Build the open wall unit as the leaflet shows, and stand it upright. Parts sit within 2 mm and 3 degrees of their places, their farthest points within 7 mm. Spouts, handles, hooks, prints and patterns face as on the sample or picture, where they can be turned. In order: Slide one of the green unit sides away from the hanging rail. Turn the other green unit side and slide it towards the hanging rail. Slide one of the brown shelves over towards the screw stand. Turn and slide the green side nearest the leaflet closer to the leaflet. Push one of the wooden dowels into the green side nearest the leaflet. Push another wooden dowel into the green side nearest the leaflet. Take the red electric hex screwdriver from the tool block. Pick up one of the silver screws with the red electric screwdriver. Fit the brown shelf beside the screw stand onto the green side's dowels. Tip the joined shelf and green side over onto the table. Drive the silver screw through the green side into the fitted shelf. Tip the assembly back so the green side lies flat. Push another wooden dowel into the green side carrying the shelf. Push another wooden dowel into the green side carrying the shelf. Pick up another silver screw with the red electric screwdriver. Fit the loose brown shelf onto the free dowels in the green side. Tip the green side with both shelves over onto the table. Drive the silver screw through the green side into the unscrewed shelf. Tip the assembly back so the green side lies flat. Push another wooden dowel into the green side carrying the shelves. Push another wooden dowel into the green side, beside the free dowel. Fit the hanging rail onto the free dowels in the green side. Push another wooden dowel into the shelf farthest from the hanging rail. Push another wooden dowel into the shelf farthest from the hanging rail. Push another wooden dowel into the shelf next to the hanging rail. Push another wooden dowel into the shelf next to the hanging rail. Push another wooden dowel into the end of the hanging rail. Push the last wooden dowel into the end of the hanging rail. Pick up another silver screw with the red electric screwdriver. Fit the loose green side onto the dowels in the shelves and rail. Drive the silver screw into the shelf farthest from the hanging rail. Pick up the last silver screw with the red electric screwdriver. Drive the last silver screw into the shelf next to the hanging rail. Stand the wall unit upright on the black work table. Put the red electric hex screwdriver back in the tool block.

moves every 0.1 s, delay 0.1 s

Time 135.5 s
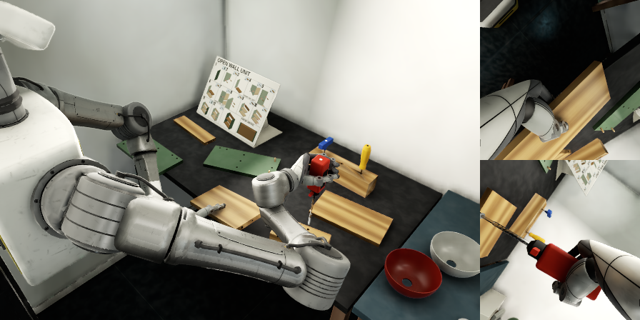C537 R568670464600508501499497600000t517538630i525559633m505546627r489555628e534642356 L483729484572499570499400500010t516463634i517436636m505438635r488441630e412650501

R499462500507500498500t493520493r500497499e505489500 L499463500499500493500t502466484r500502499e498483513
R498463500507500497500t493520494i498489496e504490500 L499464500499500493500t501467484
R498468500507501498500t493519494e503492501 L499468501500500493500t501467484
R498474500506501498500t493519494 L499475500500500494500t501467484
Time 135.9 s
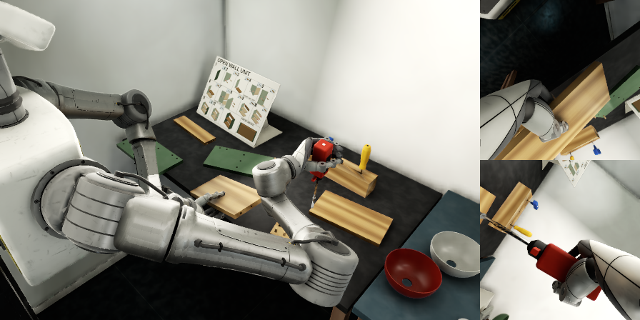C537 R568655464600505502499488599000t517538630i524560634m505546627r489554628e536636355 L483714484572495569491400502010t516463634i519436636m506438635r488441630e411643507

R499480500505500498500t493520493m500498498 L500480500500500495500t501467484
R498487500t493520494i499491497m500497498 L499487499500500497500t500467484
R498493499501500500500t493522492i498488496m501504504r500503502 Lt500467484
Rt493520493i499490496m500501501r500500501 L499498500t500467484
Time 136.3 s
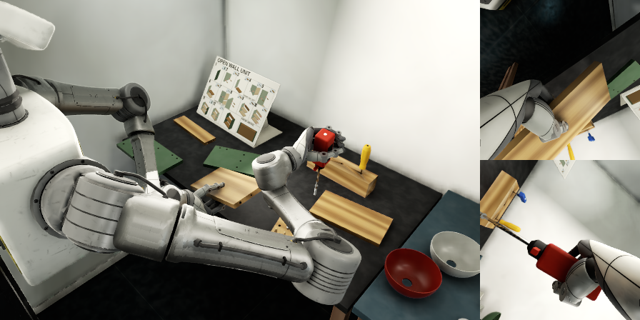C537 R568647464600503501499481598000t517538630i524559633m505545627r489554628e537635355 L484706484571491569485401503010t516463633i519436636m506438635r488441630e410640509

Rt493520493i499490497r500498499 Lt499467484
Rt493519494i499491498m500497498r500496498 Lt499467484
Rt493519494i498493498m500498499 Lt499467484 B501502498
R498498500t493519494i498490497r500498499 Lt498467484 B505509491
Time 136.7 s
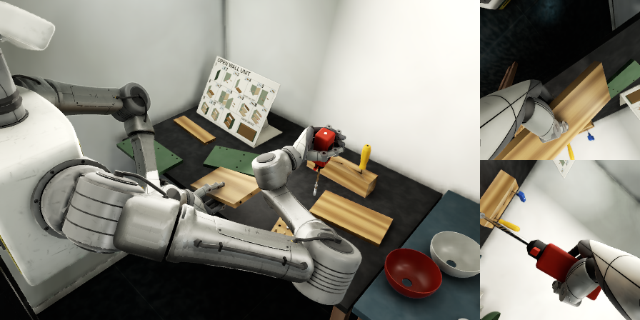C537 R568646464600503501499481598000t517539630i525560633m505547628r489555628e537635355 L484706484571491569485401503010t516463633i519436636m506438635r488441630e410640509

Rt493520494i498489496 Lt498467484 B511518481
R498498503500500500500t493520493 Lt498467484 B517528471
Rt493520493 Lt497467484 B522536462
Rt493520493i498491497m500498499 L498499502t497467485 B526543455
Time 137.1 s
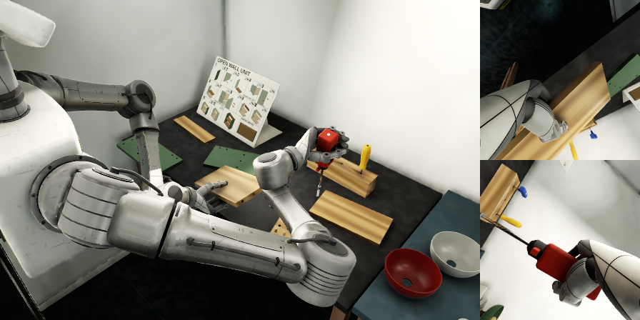C537 R571646462600503496505481598000t517538630i525560633m505546628r489555628e533635356 L487706486575491566485401504010t516463633i519436636m506438635r488441630e415640516

Rt493519494 Lt497467485 B530548449
Rt493519494 Lt496467484 B533552444
Rt493519494i499490497 Lt496467484 B535554442
Rt493519494m500498498 Lt496467484 B535555441
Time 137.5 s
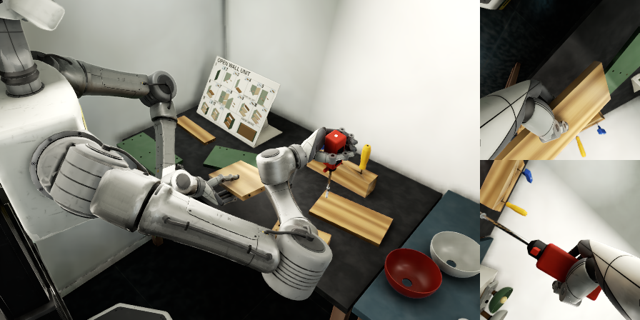C537 R576646458598503481519481596000t517538630i524560633m505546628r489555628e523635358 L497706494584491553486401506010t516463633i519436635m506438635r488441630e431640535

Rt493519494 Lt495467484 B535554442
Rt493522492i498488495m501503503r500502502 Lt495467484 B533551445
Rt493522492m501504504 Lt495467484 B530547450
Rt493520493i498491497m501500500r500498499 Lt494467484 B526542456
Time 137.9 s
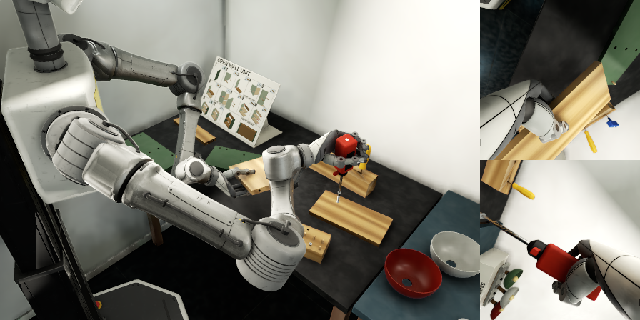C537 R582646452593503464536481591000t517538630i525559633m505546628r488556628e512635362 L511706502592491538487401509010t516463633i519436635m506438635r488441630e452640552

Rt493519494i498494499m500496497r500495498 Lt494467484 B522535463
Rt493519495 Lt494467484 B516526472
Rt493519494i499490497r500498499 Lt494467484 B510517481
Rt493520494i499488496 Lt493467484 B505508491
